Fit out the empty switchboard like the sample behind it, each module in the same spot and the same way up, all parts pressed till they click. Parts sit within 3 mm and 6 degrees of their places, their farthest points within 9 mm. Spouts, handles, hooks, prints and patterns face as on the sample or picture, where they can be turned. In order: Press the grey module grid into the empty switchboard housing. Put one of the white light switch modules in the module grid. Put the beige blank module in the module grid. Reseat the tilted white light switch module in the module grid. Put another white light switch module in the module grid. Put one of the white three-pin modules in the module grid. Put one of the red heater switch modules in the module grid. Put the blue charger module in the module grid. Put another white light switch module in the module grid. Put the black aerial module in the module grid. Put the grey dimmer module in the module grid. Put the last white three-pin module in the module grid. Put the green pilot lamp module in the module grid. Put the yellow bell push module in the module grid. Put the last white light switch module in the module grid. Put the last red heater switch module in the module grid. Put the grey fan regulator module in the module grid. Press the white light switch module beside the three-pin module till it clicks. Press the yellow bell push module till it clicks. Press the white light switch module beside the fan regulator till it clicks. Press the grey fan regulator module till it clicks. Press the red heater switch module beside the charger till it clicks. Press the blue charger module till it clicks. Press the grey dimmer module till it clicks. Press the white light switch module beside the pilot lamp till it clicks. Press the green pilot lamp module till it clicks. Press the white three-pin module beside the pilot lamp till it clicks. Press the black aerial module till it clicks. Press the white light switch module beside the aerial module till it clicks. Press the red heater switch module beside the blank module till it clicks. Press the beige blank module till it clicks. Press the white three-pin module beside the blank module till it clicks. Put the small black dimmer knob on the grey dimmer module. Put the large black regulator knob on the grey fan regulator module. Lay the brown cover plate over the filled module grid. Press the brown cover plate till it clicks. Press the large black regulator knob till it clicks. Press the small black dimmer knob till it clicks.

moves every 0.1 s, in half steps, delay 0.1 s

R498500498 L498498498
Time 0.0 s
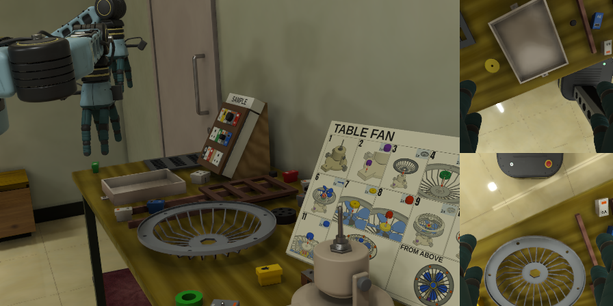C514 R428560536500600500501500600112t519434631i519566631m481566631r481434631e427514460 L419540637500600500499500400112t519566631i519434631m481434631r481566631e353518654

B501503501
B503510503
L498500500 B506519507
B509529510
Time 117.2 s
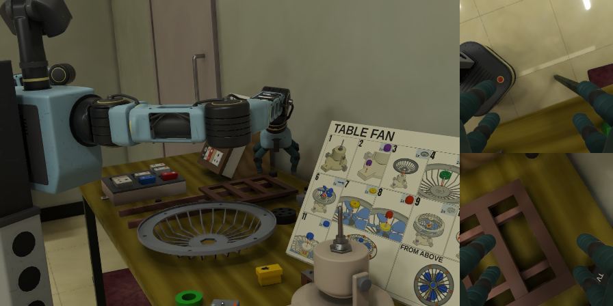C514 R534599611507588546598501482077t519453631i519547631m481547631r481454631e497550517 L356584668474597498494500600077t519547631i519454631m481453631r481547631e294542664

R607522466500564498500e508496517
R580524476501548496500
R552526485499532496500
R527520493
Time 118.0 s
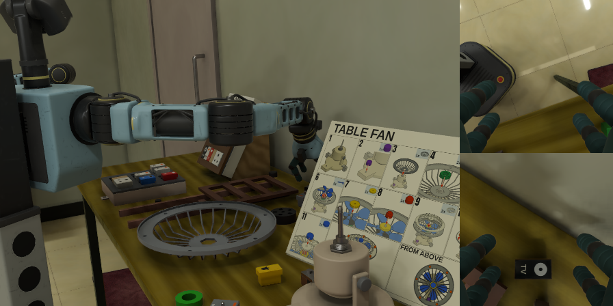C514 R555605605526588539584500445077t519453631i519547631m481547631r481454631e498550520 L356584668474597498494500600077t519547631i519454631m481453631r481547631e294542664

hold
hold
R498498500
R496498501
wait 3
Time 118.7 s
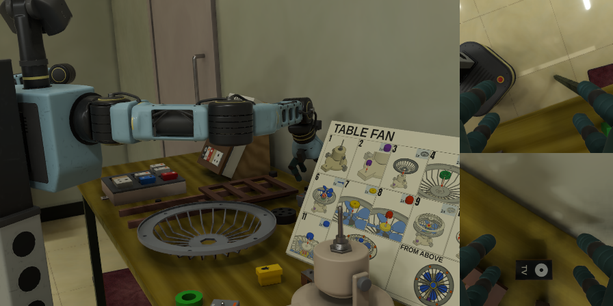C514 R555605605526588539584500445077t519453631i519547631m481547631r481454631e498550520 L356584668474597498494500600077t519547631i519454631m481453631r481547631e294542664

hold
R496512501t500512500i500488500m500488500r500511500
R496524501
R496530501t500512500i500488500m500488500r500511500
R496526501500502500500t500512500i500488500m500488500r500511500
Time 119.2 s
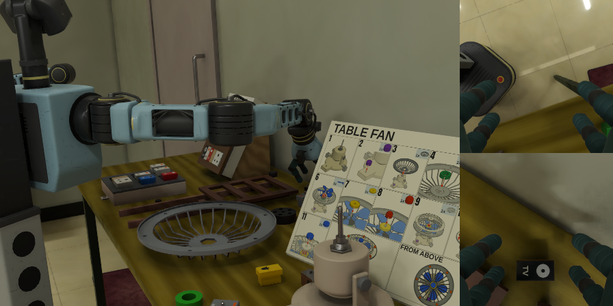C514 R554608606526588539584500445058t519463631i519538631m481538631r481462632e499551520 L356584668474597498494500600077t519547631i519454631m481453631r481547631e294542664

R496518499t500501500i500498500m500498500r500502500
Rt500506499i500491499m500491499r500509498
R498502498500500500500t500504500i500495500m500495500r500506500
R498494498i500495500r500505500
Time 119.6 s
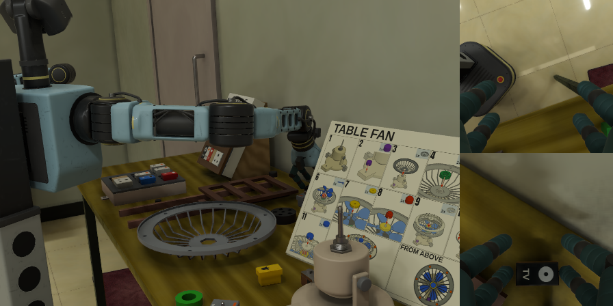C514 R554611606526588539583500444043t519471631i519530631m481530631r481470631e499551520 L356584668474597498494500600077t519547631i519454631m481453631r481547631e294542664

R498472500t500503499i500494499m500493499r500507499
R490450503500498500500t500509497i500485495m500483495r500517495
R456436514500490500500t500500501i500500501m500497500r500503500
R414438527500484500500t500498501i500504501m500497500r500503500
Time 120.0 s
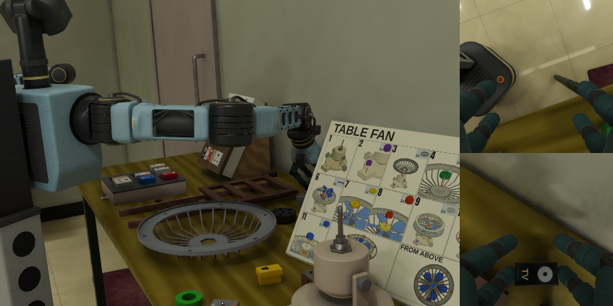C514 R553606606526588539583500445025t519478629i519519629m481528631r481472631e498550519 L356584668474597498494500600077t519547631i519454631m481453631r481547631e294542664

R380448537500476500500r500504500
R359458542500474500500
R351466545500470500500m500495499r500505499
R349472547500470502500m500494499r500506499
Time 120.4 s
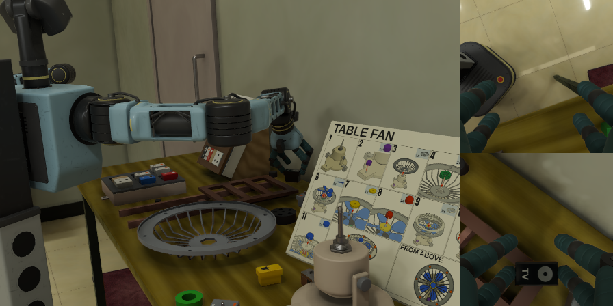C514 R534598612521588542590499456035t519474631i519526631m481529632r481471632e497549517 L356584668474597498494500600077t519547631i519454631m481453631r481547631e294542664

R347476547500470502500
R347478547500470502500m500493499r500507499e509490525 Le500500498
R345480546500470502500e513488538
R345482546500470502500m500492499r500508498e514482548
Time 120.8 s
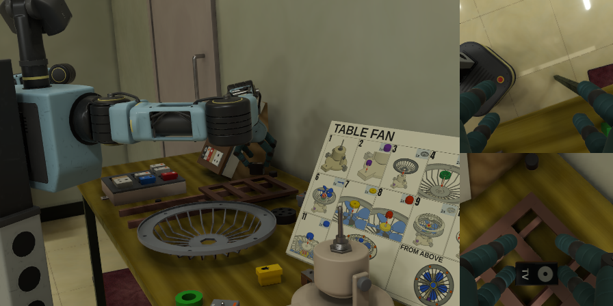C514 R509594620514588545596499471035t519474631i519526631m481529631r481471632e498548520 L356584668474597498494500600077t519547631i519454631m481453631r481547631e294542664

R345484546500468502500e517482559
R347486547500468502500m500491498
R345486546500468502500r500509498
R345488546500470502500m500490498
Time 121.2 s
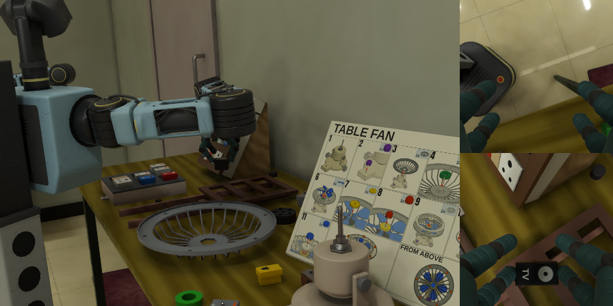C514 R484591628506588546599499488036t519474631i519526631m481529632r481472631e501545531 L356584668474597498494500600077t519547631i519454631m481453631r481547631e294542664

R345490546502470502500m500490498
R345490546502470502500m500489498r500510498
R345492546502470502500e490476622
R343494544500468502500r500511498
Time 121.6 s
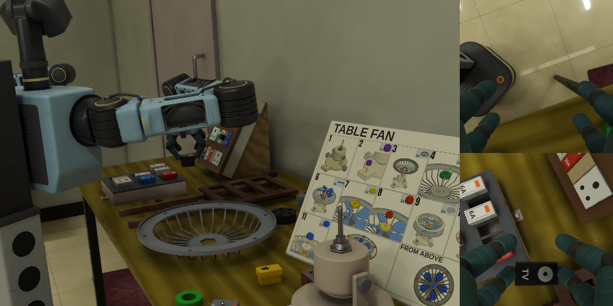C514 R459589636498588547600500505036t519474631i519526631m481528631r481472631e502543549 L356584668474597498494500600077t519547631i519454631m481453631r481547631e294542664

R345496544500468500500m500488497
R345498544500468500500
R345500544502470502500m500487497r500512497
R349504543502470502500e434490622
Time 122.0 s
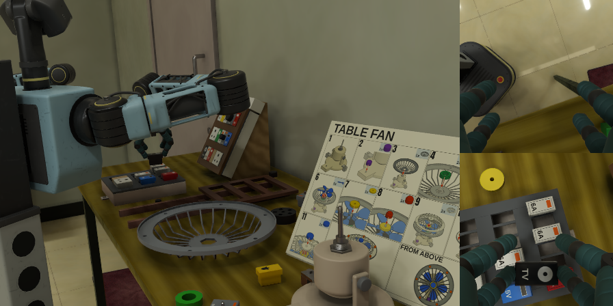C514 R433589644490589545597499522036t519474631i519526631m481528631r481472631e495540572 L355584668474597498494500600077t519547631i519454631m481453631r481547631e294542664

R362508538502474502500m500487497r500513497
R381516533502476502500
R412522523502482502500m500486497r500514497
R442528515502488502500
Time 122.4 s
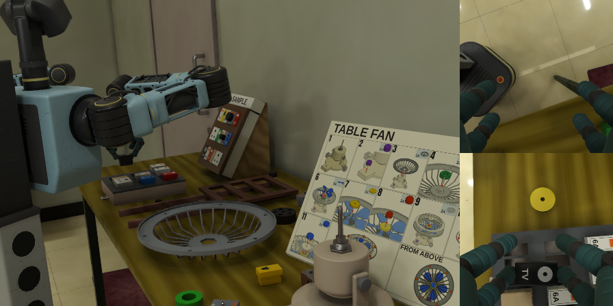C514 R411591651484589543593500536036t519474631i519526631m481528631r481472631e484539588 L355584668474597498494500600077t519547631i519454631m481453631r481547631e294542664

R469522506
Rm500485497r500515497
hold
Rm500485496r500516496
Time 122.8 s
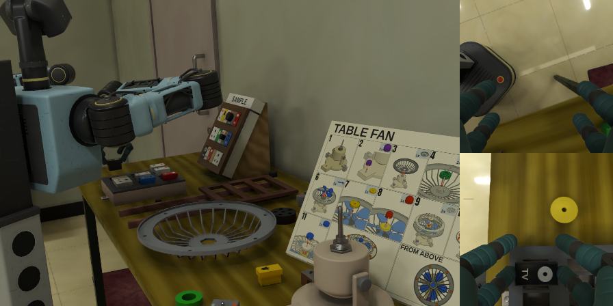C514 R405594652481588543592500540036t519474631i519526631m481528631r481472631e482541591 L355584668474597498494500600077t519547631i519454631m481453631r481547631e294542664

R500500498m500484496
R500500498
Rr500517496
Rm500483496
R503500496
Rm500483495r500518495
hold
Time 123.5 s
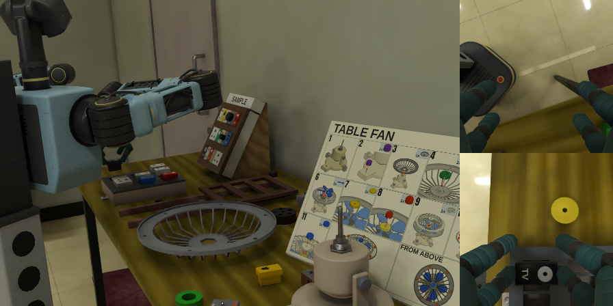C514 R405594652481588543592500540036t519474631i519526631m481528631r481472631e482541590 L355584668474597498494500600077t519547631i519454631m481453631r481547631e294542664

R501500496m500482495
Rr500519495
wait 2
R501506496m500481494r500520494
R499514496498498498500
R499522496
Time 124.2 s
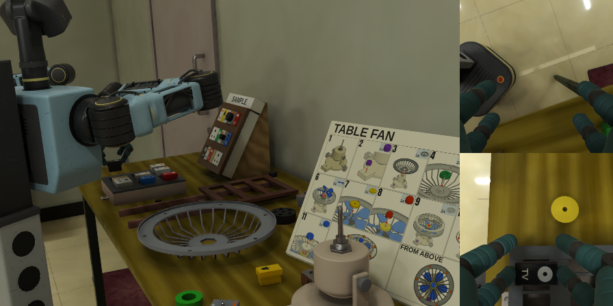C514 R405596652481588543592500540036t519474631i519526631m481528631r481472631e482542591 L355584668474597498494500600077t519547631i519454631m481453631r481547631e294542664

R498524498m500480494r500521494
R500524498500500500500
R500522498
R501520496r500522493
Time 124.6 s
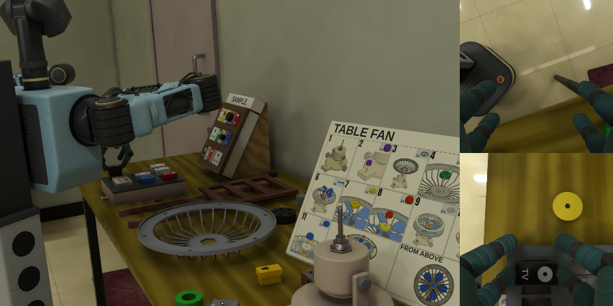C514 R405600652482589542592500540036t519474631i519526631m481528631r481472631e482544591 L355584668474597498494500600077t519547631i519454631m481453631r481547631e294542664

R501520496m500479494
R501522496
R500520498r500523493
R500516498
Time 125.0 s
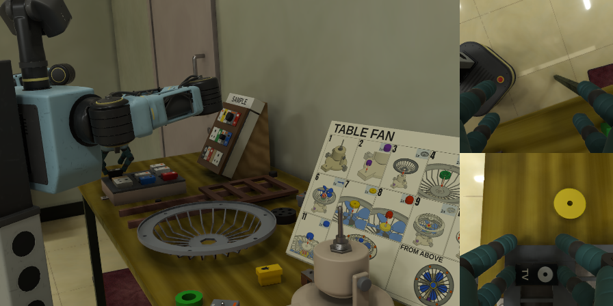C514 R405603652481589542592500540036t519474631i519526631m481528631r481473631e482545591 L355584668474597498494500600077t519547631i519454631m481453631r481547631e294542664

Rm500478493
Rr500523493
hold
Rm500477493
Rr500524493
Rt500487500i500513500m500489496r500511496
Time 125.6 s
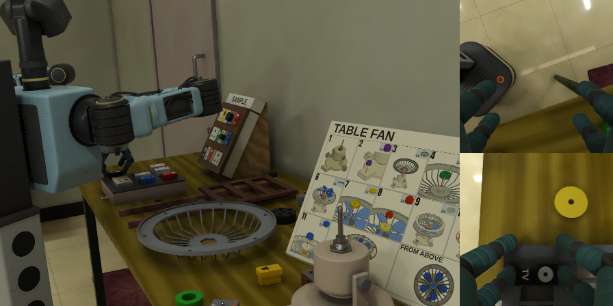C514 R405604652482589542592500540036t519474631i519526631m481528631r481473631e482546592 L355584668474597498494500600077t519547631i519454631m481453631r481547631e294542664

R500500498t500479500i500521500m500500499r500500499
R500498498m500504500r500496500
R501494496m500507501r500493501
R501488496m500510501r500491501
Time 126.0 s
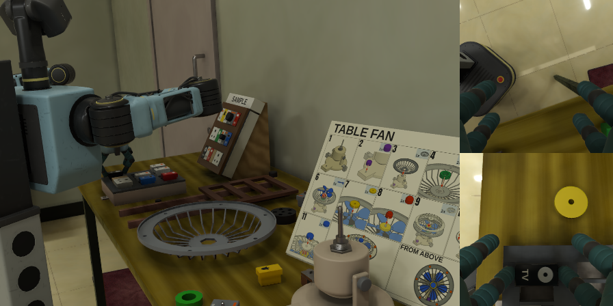C514 R405604652482589542592500540074t519454631i519545631m481531631r481469631e482546592 L355584668474597498494500600077t519547631i519454631m481453631r481547631e294542664

R501480496m500513500r500487500e500484498
R503466496m500512500r500488500
R507450495500496500500r500490499
R530446484500478500500m500505500r500494500
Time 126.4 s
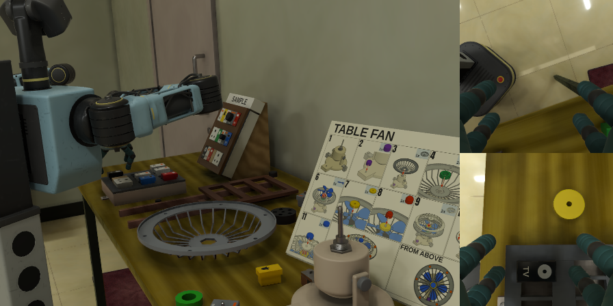C514 R405599652481589542591500541077t519453631i519547631m481544631r481456631e482543591 L355584668474597498494500600077t519547631i519454631m481453631r481547631e294542664

R569454465500450500500
R606472445500422500500
R630486432500406500500
R638494429500398502500
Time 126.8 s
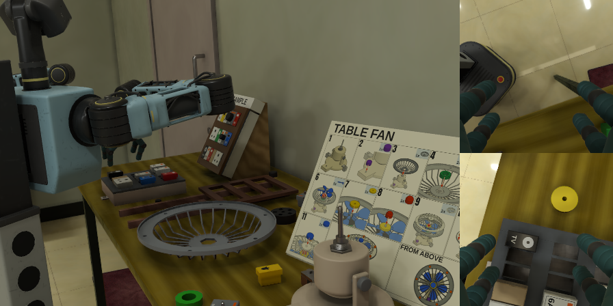C514 R419593644468589533571499570077t519453631i519547631m481546631r481453631e494545575 L355584668474597498494500600077t519547631i519454631m481453631r481547631e294542664

R639498427500394502500
R639502425500394502500e532528411
R641502426500394502500e519518434
R641504426498396500500e512508455
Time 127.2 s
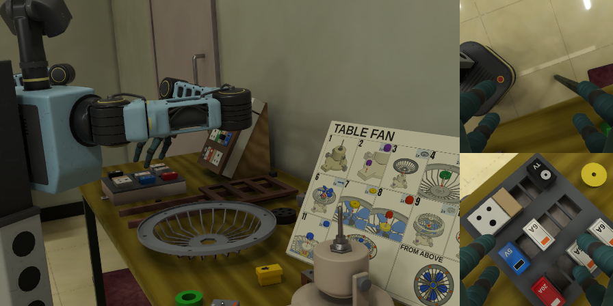C514 R442593632455589510519499598077t519453631i519547631m481546631r481453631e501550558 L355584668474597498494500600077t519547631i519454631m481453631r481547631e294542664

R643504426498396500500
R641506428498398500500
R641506428498400500500
R641508428498400498500
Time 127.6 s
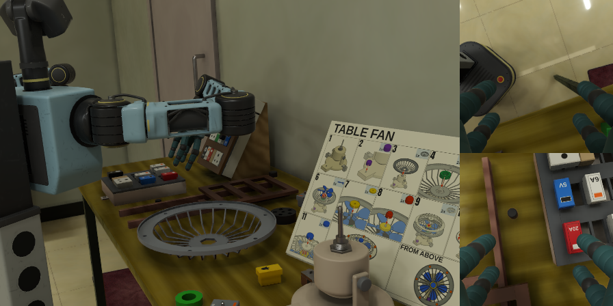C514 R466594620456588484462498593077t519453631i519547631m481547631r481453631e501551554 L356584668474597498494500600077t519547631i519454631m481453631r481547631e294542664

R640510430496400497500e500480500 Le504500503
R642510432496400497500e498458498
R642510432496402497500e499444496
R644510432498402498500e497438492
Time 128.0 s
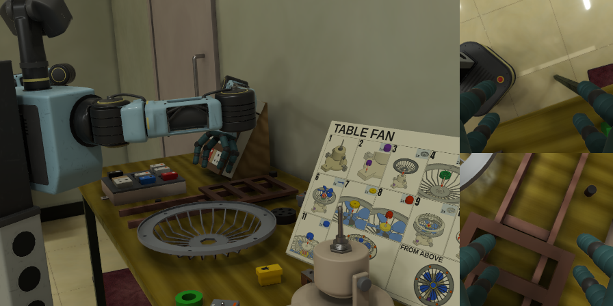C514 R490596609472589463418498558077t519453631i519547631m481547631r481453631e501547553 L356584668474597498494500600077t519547631i519454631m481453631r481547631e294543664

R644510434498402498500e496440487
R644512434499402496500e497456477
R645512436499402496500e500476472
R645514436499402496500e501492458
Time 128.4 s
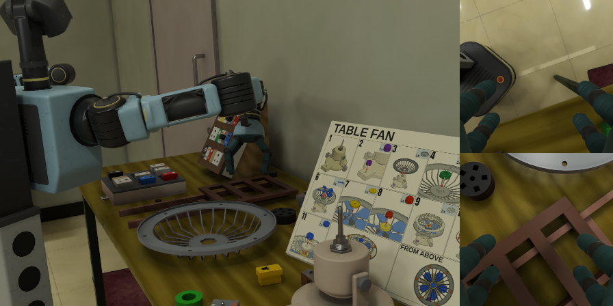C514 R514598598496589454400499506077t519453631i519547631m481547631r481453631e501539549 L356584668474597498494500600077t519547631i519454631m481453631r481547631e294542664

R643516438499402496500e503502450
R635520443499406496500
R622520449499416496500
R598524458499432496500
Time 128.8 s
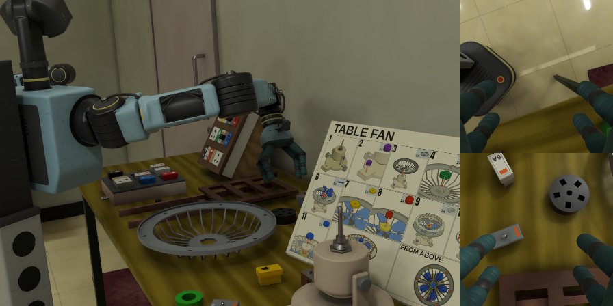C514 R537601589520589459411499455077t519453631i519547631m481547631r481453631e502540540 L356584668474597498494500600077t519547631i519454631m481453631r481547631e294542664

R571528469499450496500
R543526481499468496500
R521516491
R509506495500492498500
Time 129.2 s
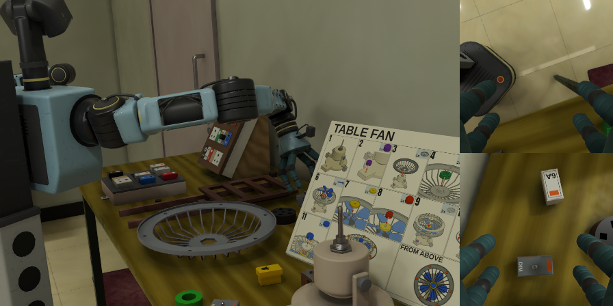C514 R547605586530588464423500436077t519453631i519547631m481547631r481453631e502542536 L356584668474597498494500600077t519547631i519454631m481453631r481547631e294542664

hold
hold
hold
hold
hold
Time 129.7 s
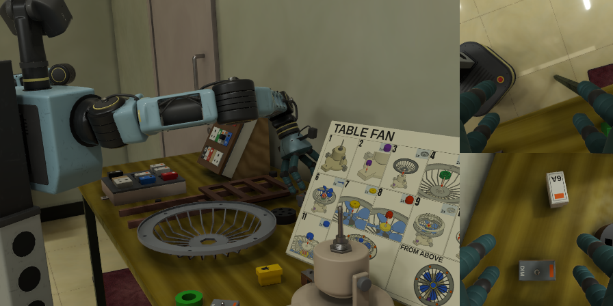C514 R547605585530588464424500435077t519453631i519547631m481547631r481453631e502542535 L356584668474597498494500600077t519547631i519454631m481453631r481547631e294542664

R498498500
R498498502
hold
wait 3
R498512498t500512500i500487500m500489500r500511500
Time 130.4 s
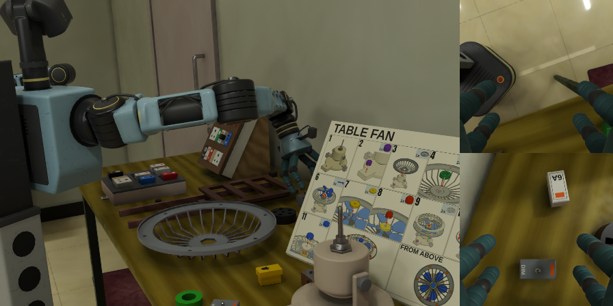C514 R547605586530588464424500435077t519453631i519547631m481547631r481453631e502542536 L356584668474597498494500600077t519547631i519454631m481453631r481547631e294542664

R499526496
R499532496t500512500i500488500m500489500r500511500
R499528496t500512500i500488500m500489500r500511500
R498516498t500505500i500495500m500489500r500512500
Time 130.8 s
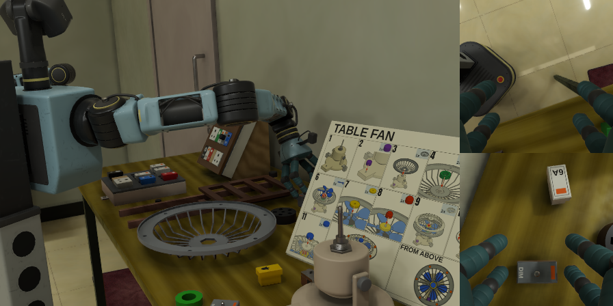C514 R547610585530588464424500435049t519468631i519533631m481535632r481465631e502543536 L356584668474597498494500600077t519547631i519454631m481453631r481547631e294542664

Rt500505500i500495500m500495500r500505500
Rt500503500i500496500m500495500r500506500
R498496498t500505499i500493499m500493498r500506498
R496474499500502500500t500509498i500485497m500484496r500515496
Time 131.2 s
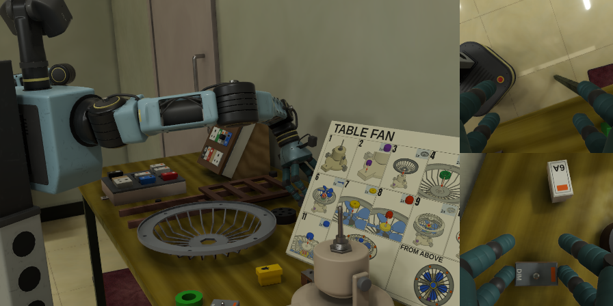C514 R547611585530588464424500435037t519473631i519527631m481529632r481471632e502544536 L356584668474597498494500600077t519547631i519454631m481453631r481547631e294542664

R490448503500508500500t500514496i500478493m500475492r500524492
R456434514500536500500t500498501i500503501m500498500r500503500
R418436526500566500500m500498500
R388446538500590500500r500503500
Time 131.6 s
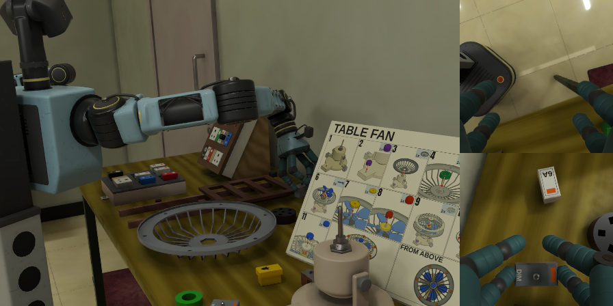C514 R541602587524589460414500449026t519477631i519520630m481529632r481471631e502541538 L356584668474597498494500600077t519547631i519454631m481453631r481547631e294542664

R373456546500602500500m500496499r500505499e498484558
R367466549498608502500e496484558
R365470549498610502500i500501500m500495499r500506499e495480552
R365474549500612502500m500494499r500506499e495480536
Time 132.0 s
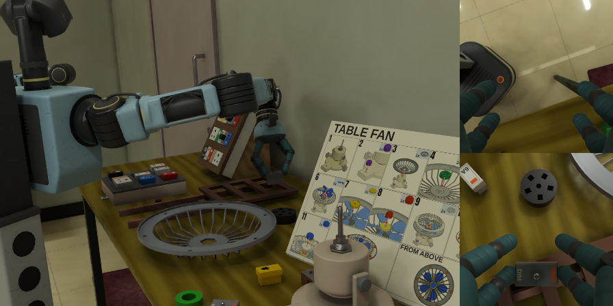C514 R520596595499589454400501505036t519474631i519526631m481529631r481471631e501539546 L356584668474597498494500600077t519547631i519454631m481453631r481547631e294542664

R364476551500612502500r500507499e495484520
R364480553499612504500m500493499
R366482555499612504500r500508499
R368484555499612504500m500492499
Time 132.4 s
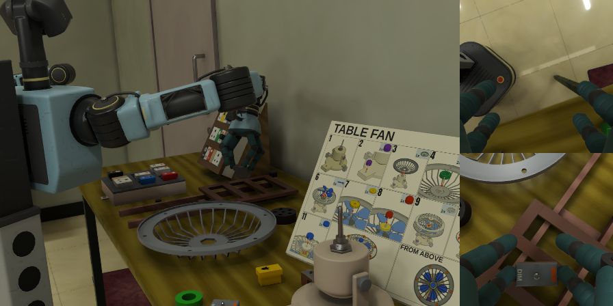C514 R497592604472589464422501563036t519474631i519526631m481529631r481472631e501537548 L356584668474597498494500600077t519547631i519454631m481453631r481547631e294542664

R368484555501612504500r500508499
R368486555501612504500m500491498r500509499
R369486558502612502500
R371488558502612502500m500490498e499492474
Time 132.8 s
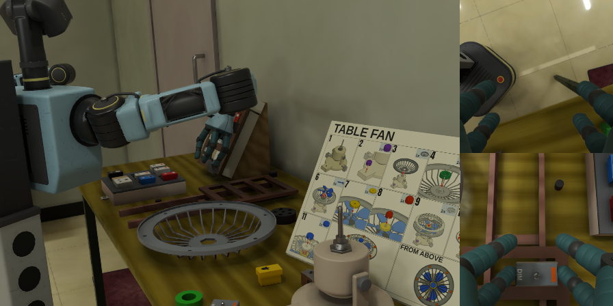C514 R475590614456589488474501597036t519474631i519526631m481529631r481472632e501537544 L356584668474597498494500600077t519547631i519454631m481453631r481547631e294542664

R373490558501612504500m500490498r500510498e497484479
R373492558503612504500m500489498e495478489
R376494556503612504500r500511498e491468507
R378498557504610503500r500511497e486452530
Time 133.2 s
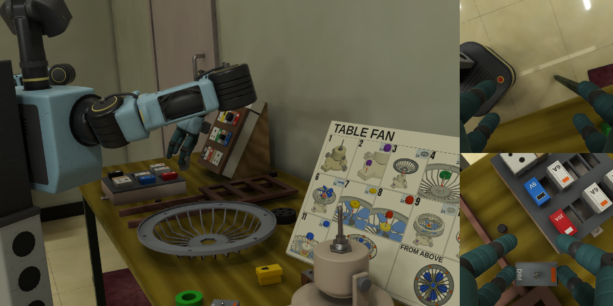C514 R455589625458589516537500593036t519474631i519526631m481528631r481472632e500533543 L356584668474597498494500600077t519547631i519454631m481453631r481547631e294542664

R380502553504608503500m500488497r500512497e477434555
R389506548503598504500e464422574
R402512540505586505500r500512497
R426522529503566504500m500487497r500513497
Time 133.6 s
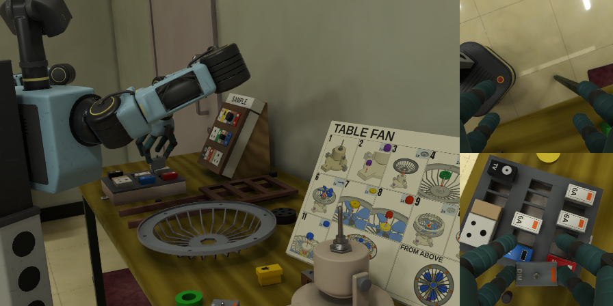C514 R437590634474589537582500558036t519474631i519526631m481528631r481472632e495521554 L355584668474597498494500600077t519547631i519454631m481453631r481547631e294542664

R449528520504546503500r500513496
R473524509
R488514502m500486497r500514496
hold
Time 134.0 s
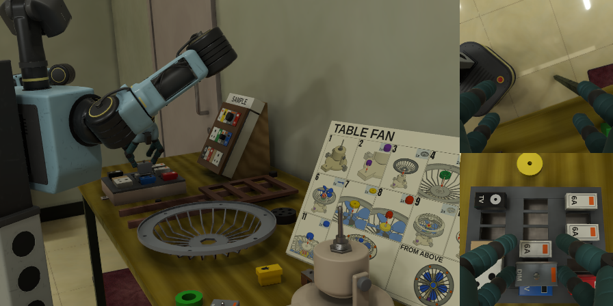C514 R430594637481588543591500540036t519474631i519526631m481528631r481472631e490516562 L355584668474597498494500600077t519547631i519454631m481453631r481547631e294542664

Rm500485496
Rr500515496
hold
Rm500484496
Rr500516496
R503500496
Rm500483496
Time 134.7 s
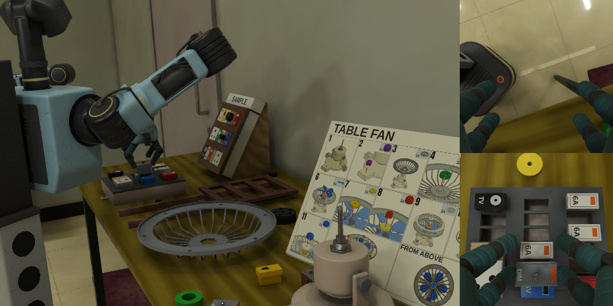C514 R430594637481588543591500540036t519474631i519526631m481528631r481472631e490516563 L355584668474597498494500600077t519547631i519454631m481453631r481547631e294542664

R503500496500502500500r500517496
hold
R500498498m500482495
Rr500518495
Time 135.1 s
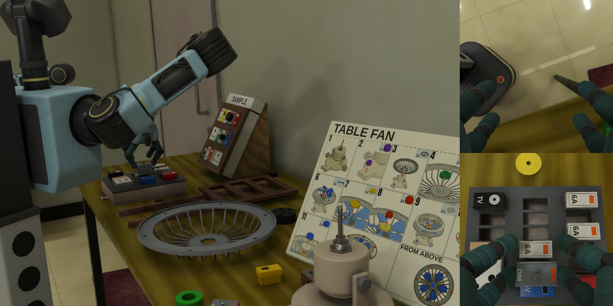C514 R431595637482588543592500540036t519474631i519526631m481528631r481472631e490516562 L355584668474597498494500600077t519547631i519454631m481453631r481547631e294542664

hold
R498504498m500481495
R498512498498498500500r500519495
R498520500
R498524500
R498524498m500480494r500520495
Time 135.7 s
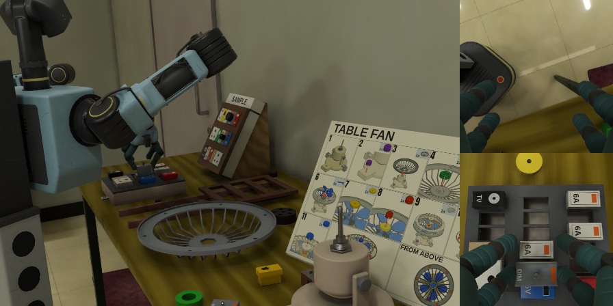C514 R430597637481589542591500540036t519474631i519526631m481528631r481472631e490517564 L355584668474597498494500600077t519547631i519454631m481453631r481547631e294542664

R500522498
R501522496
R500522498m500479494r500521494e496502512
R500522498
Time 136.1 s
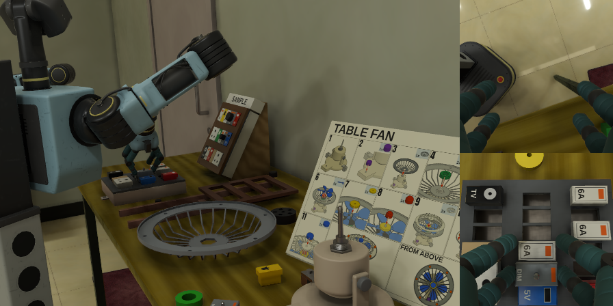C514 R430601637481589542591500540036t519474631i519526631m481528631r481472631e490519566 L355584668474597498494500600077t519547631i519454631m481453631r481547631e294542664

R500522498
R500518498r500522494
Rm500478494
hold
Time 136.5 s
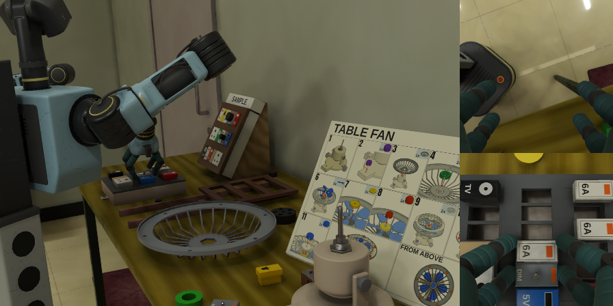C514 R430604637481589542591500540036t519474631i519526631m481528631r481472631e490519567 L355584668474597498494500600077t519547631i519454631m481453631r481547631e294542664

Rm500478493
Rm500477493r500523493
hold
Rt500494500i500506500m500483495r500517495
R501502496t500482500i500518500m500496498r500504498
R501500496t500480500i500520500m500502500r500498500
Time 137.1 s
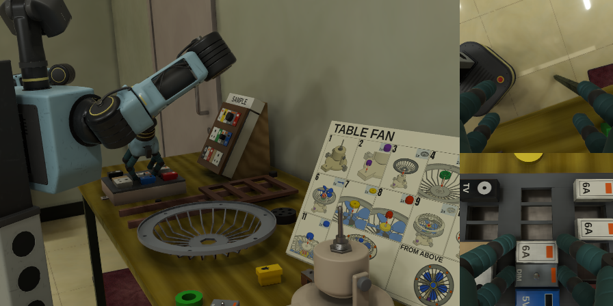C514 R430604637481589542591500540048t519468632i519532631m481528631r481472631e490519568 L355584668474597498494500600077t519547631i519454631m481453631r481547631e294542664

R500498498m500506500r500494500
R500492498m500508501r500491501
R500484498m500511500r500488500
R501472496m500513500r500487500
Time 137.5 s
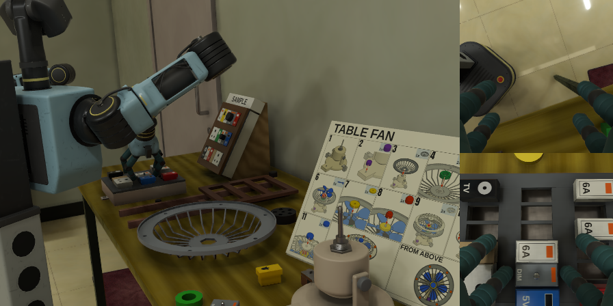C514 R430603637481589542591500540077t519453631i519546631m481536631r481464631e490519567 L355584668474597498494500600077t519547631i519454631m481453631r481547631e294542664

R503454494m500511500r500490500
R511438489500494500500r500491500
R545436466500478498500r500495500
R579444436500460500500
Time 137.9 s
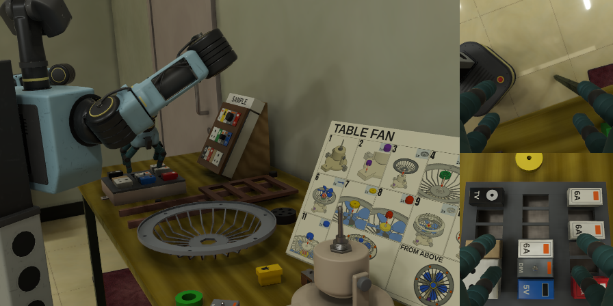C514 R432594635480589541590500544077t519453631i519547631m481546631r481453631e492517560 L355584668474597498494500600077t519547631i519454631m481453631r481547631e294542664

R607462409500448500500
R617476390500444502500e538596319
R615488380500444500500e512600328
R609494373498446500500e491600339
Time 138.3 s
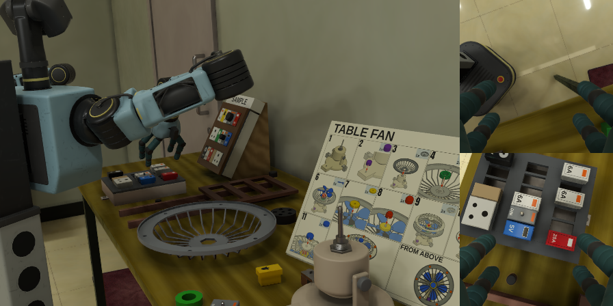C514 R451589619469588535573499568077t519453631i519547631m481546631r481453631e499532531 L356584668474597498494500600077t519547631i519454631m481453631r481547631e294542664

R604498368498450500500
R600500364498452500500
R597502359498454500500
R591504357496456499500
